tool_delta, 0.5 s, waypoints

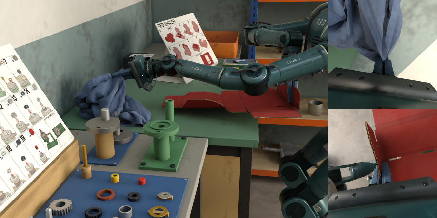R 430 460 1317, -3 92 -38, -100 0 8, 3. L -184 387 1413, -95 23 22, -28 -92 -27, 3. Base. Camera 523, -1 34 94, 100 3 0

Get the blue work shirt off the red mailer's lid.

R500500500500501500497 L507483503503501500531 B500500500
